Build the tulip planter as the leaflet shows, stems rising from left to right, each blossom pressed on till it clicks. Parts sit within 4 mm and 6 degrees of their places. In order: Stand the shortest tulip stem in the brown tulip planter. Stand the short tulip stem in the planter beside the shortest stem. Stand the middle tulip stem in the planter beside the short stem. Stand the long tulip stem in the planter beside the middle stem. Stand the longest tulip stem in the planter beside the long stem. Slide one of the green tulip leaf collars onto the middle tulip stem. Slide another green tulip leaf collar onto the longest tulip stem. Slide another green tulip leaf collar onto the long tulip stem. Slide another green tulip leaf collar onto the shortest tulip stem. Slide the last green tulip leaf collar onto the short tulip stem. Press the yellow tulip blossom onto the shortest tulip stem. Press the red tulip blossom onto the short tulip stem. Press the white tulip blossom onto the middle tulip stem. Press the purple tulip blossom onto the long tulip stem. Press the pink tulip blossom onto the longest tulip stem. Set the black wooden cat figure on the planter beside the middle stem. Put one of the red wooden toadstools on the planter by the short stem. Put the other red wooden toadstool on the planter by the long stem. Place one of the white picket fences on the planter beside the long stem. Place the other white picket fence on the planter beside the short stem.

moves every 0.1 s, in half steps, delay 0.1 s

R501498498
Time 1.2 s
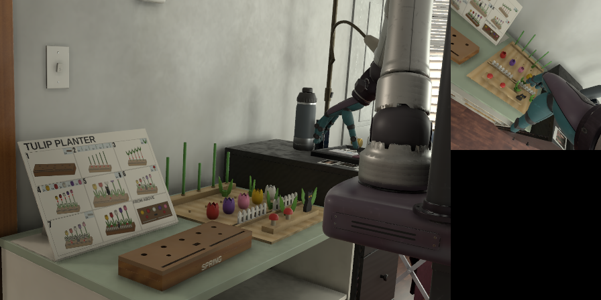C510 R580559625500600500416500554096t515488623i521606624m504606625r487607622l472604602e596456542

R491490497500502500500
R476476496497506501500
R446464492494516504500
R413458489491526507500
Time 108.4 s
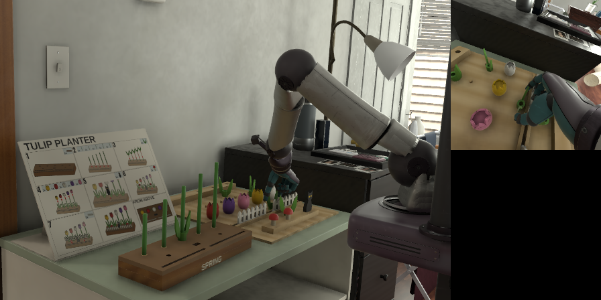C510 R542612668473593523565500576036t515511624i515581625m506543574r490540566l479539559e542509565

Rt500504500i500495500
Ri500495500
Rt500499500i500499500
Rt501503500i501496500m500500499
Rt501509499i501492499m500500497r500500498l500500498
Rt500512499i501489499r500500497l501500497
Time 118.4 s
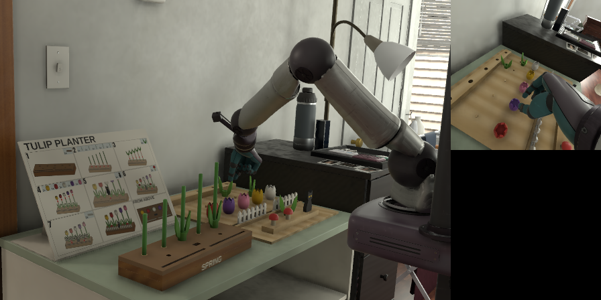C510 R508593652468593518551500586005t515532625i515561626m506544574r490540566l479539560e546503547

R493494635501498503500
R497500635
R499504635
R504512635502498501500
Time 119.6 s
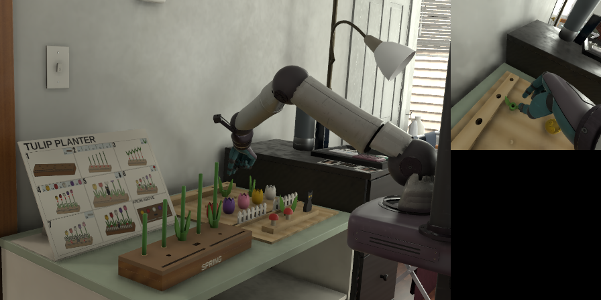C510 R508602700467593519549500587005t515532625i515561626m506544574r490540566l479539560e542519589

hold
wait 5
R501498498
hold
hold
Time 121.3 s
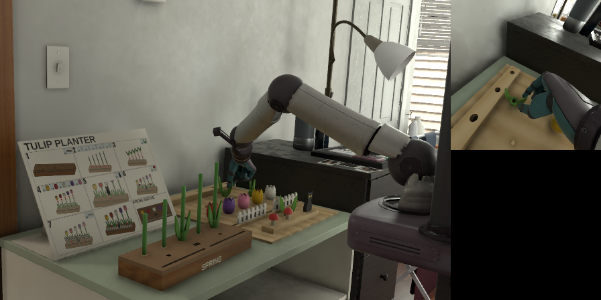C510 R508612699467593519549500587005t515532625i515561626m506544574r490540566l479539560e540525590

hold
Rt500507500i501493500
hold
Rt500507500i501493500
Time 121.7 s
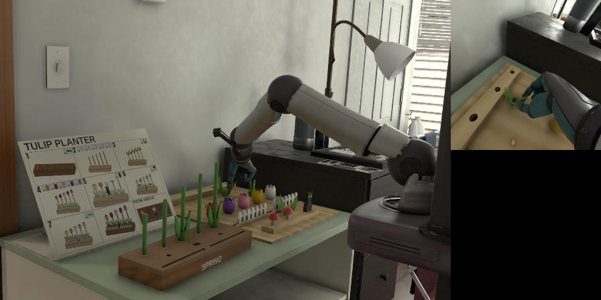C510 R508612699467593519549500587000t515537625i516556626m506544574r490540566l479539560e540525590

Rt500506499i501494499
Rt501504498i501494498
Rt501508497i502490496m500500498r500500498l500500498
Rt501512495i502487495m500500497r500500497l501500497
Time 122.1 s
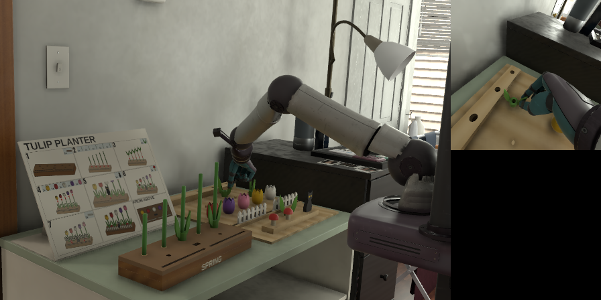C510 R508612699467593519549500587000t515538625i517554626m506544574r490540566l478539559e540525590

Rm500500497r500500497
Rm500500497r500500497l501501497
R502494501t502511496m500500497r500500497
R502488501m500500497r500500497l500500498
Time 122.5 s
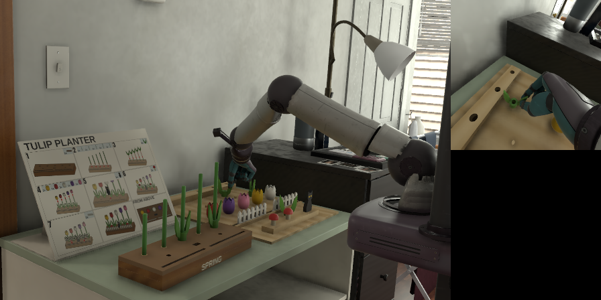C510 R508612699467593519549500587000t514539624i516554626m506544570r490540562l479540556e540525590

R502482501m500500497r500500497l500500498
R503480499
R503486499m500500497r500501497l500501498
hold
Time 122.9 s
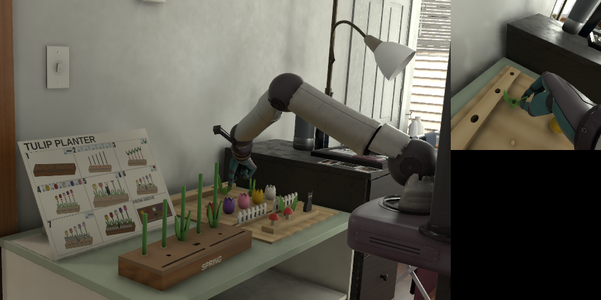C510 R508609699467593519549500587000t515539624i516554626m506544566r490541558l479540553e540523589

Rm500500497l500501498
Rm500501498r499501499
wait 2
R500484483m500500499r500501499l500501499
R497470461
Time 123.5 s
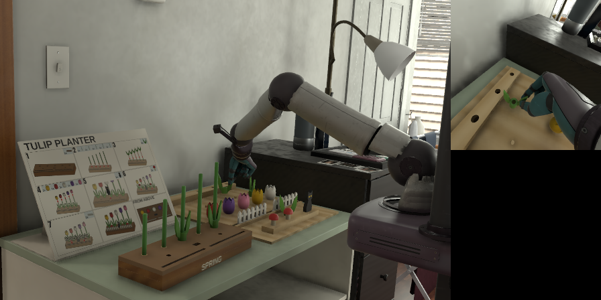C510 R508609699467593519549500587000t515539624i516554626m506545563r490542557l478541551e540523589

R492452427500502500500
R490444401e501444413
R488440383
R486440376500504500500
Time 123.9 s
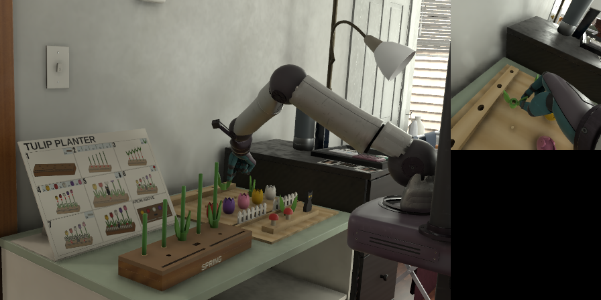C510 R506601687467593519550500587000t515539624i516554626m506545563r490542556l478542551e541514575

R487442375
R485442372500504500500
R485442372500504500500
R484440371500504500500
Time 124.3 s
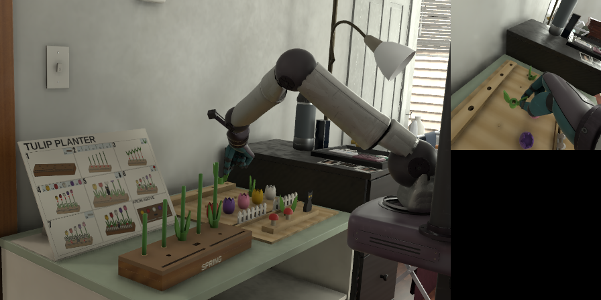C510 R503590663467592520552500586000t515539624i516554626m506545563r490542556l478542551e543506556

R484440371500506500500
R484440371500506500500
R484442371501508498500
R483440373501508498500
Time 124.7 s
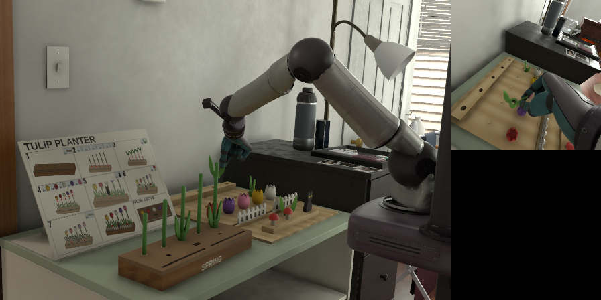C510 R500581641468592522555499584000t515539624i516554626m506545563r490542556l478542551e550501537

R483440373501508498500
R483440373500508500500t503511496r500501500
R481440373500508500500
R481440373500510500500
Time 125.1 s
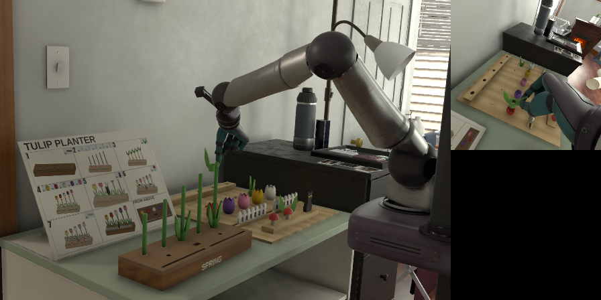C510 R498572623469592523558499581000t515539624i516553626m506545563r490543556l478542551e558499523

R482442371503510499500
R482444371503510499500
R482446369503510499500
R485450368500508500500
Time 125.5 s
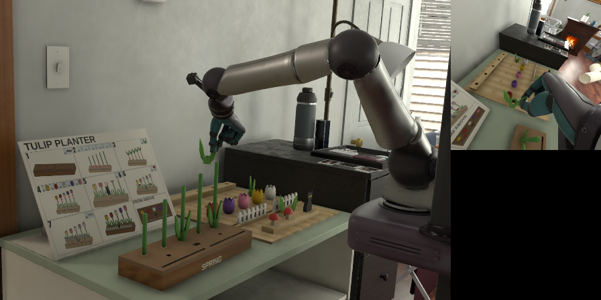C510 R494561598471592527563497578000t515539624i516553626m506545563r490543556l478542551e566499513

R490460365500508500500
R496474365500506500500
R501496382501506498500
R503514408
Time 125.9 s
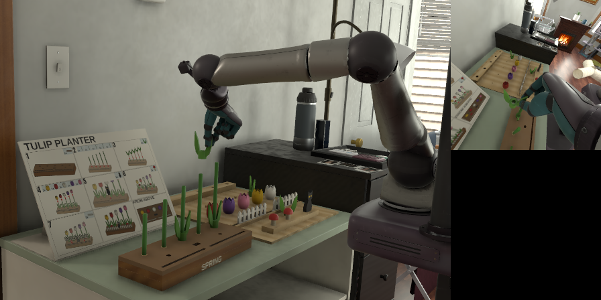C510 R492556576472592528566497575000t515539624i516553626m506545563r490543556l478542551e572501505

R503526444
R503526473
R503520492
R503512499
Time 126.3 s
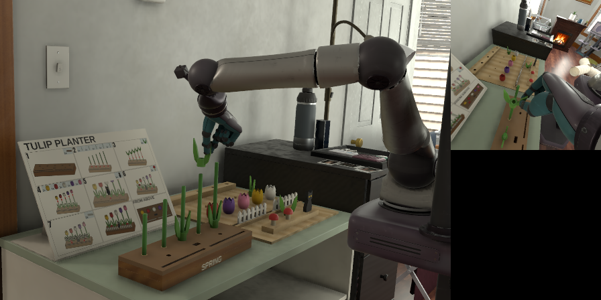C510 R493560569473592529567497574000t515539624i516553626m506545563r490543556l478542551e573503502

hold
hold
hold
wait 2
R503498503
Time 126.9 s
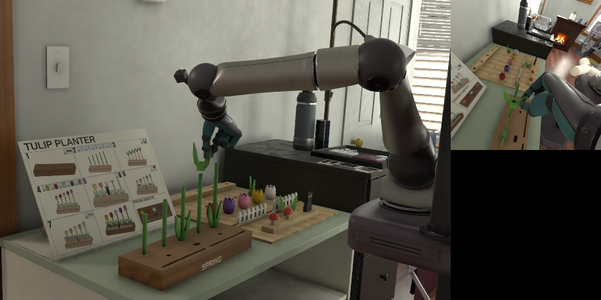C510 R493561569473592528567497574000t515539624i516553626m506545563r490543556l478542551e572503502

hold
hold
R502502501
R502506501503500499500
R502510501
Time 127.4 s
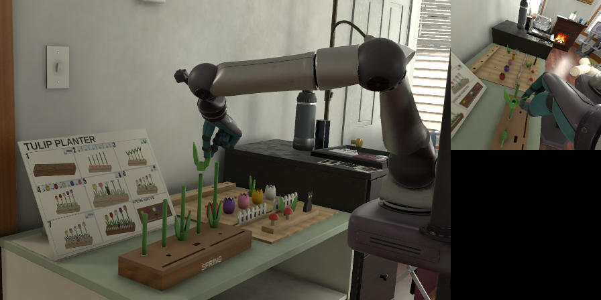C510 R493562569473592529567496574000t515539624i516553626m506545563r490543556l478542551e572503502

R502508501503500499500
R502506501
R502508501
R502510501
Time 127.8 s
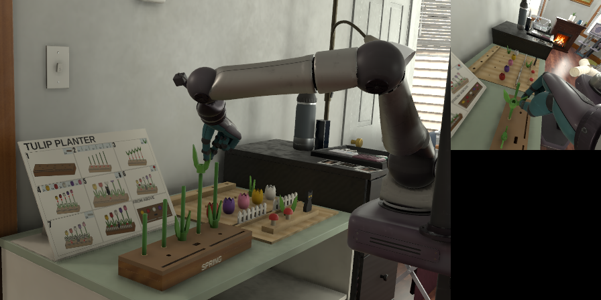C510 R493563569474592530567495574000t515539624i516553626m506545563r490543556l478542551e572504501

R504512501
R504514499
R504512499
hold
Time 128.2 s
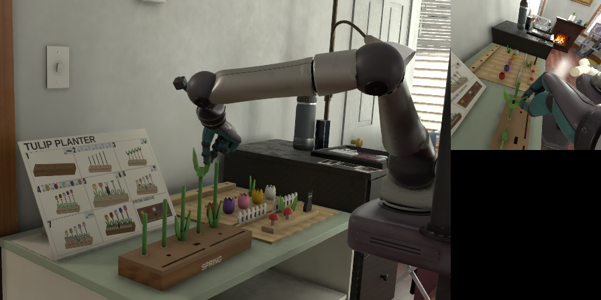C510 R493566569474592530567495574000t515539624i516553626m506545563r490543556l478542551e571505501

hold
R502498501
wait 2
R502518501
R502542501
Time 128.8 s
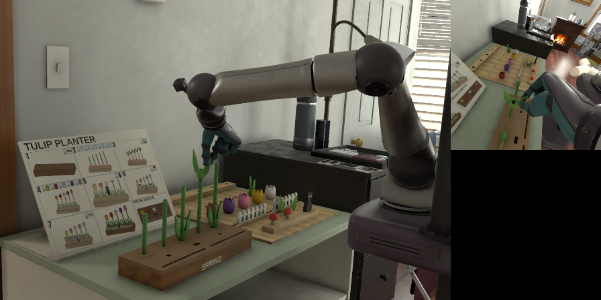C510 R493568569474592530567495574000t515539624i516553626m506545563r490543556l478542551e571506501

R502570501
R502586501
R504596501
R502600501
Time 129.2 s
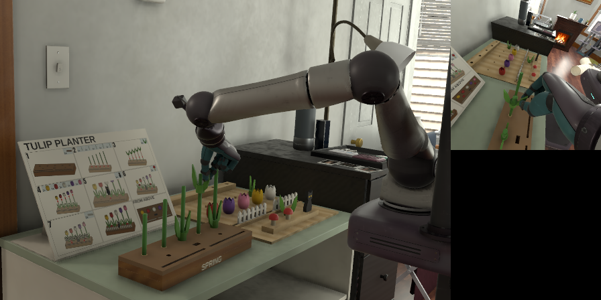C510 R493580569474592530567495574000t515539624i516553626m506545563r490543556l478542551e568511498

R504600501
R502598501
R502586501
R502568501
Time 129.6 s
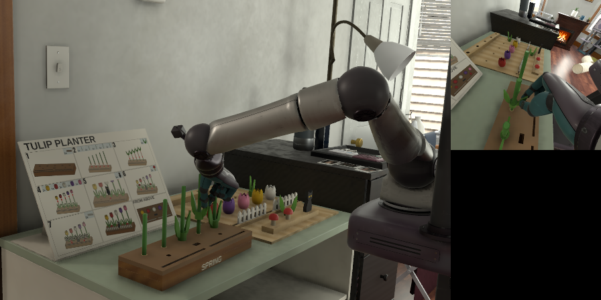C510 R492597569474592530567495574000t515539624i516553626m506545563r490543556l478542551e563519496

R504542501
hold
hold
hold
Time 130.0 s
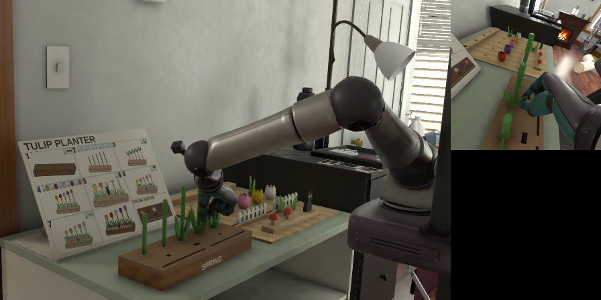C510 R493602569474592530567495574000t515539624i516553626m506545563r490543556l478542551e562521496

hold
Rt501506499i501494498
Rt499500500i500499500
Rt500498500i500502500
Rt500496500i499504500
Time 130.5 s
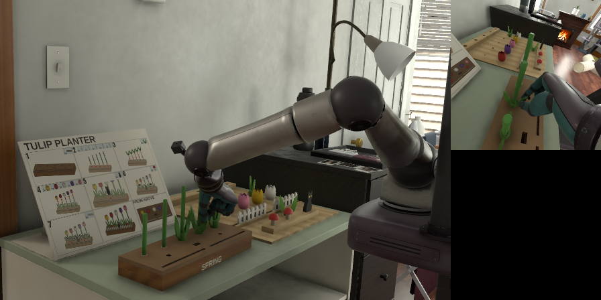C510 R493602569474592530567495574000t515536624i516555626m506545563r490543556l478542551e562521496

Rt501496500i500504500
hold
Rt500499500i499504500m500499505r500498503l500498504
Rm500499504r500497504l500499503
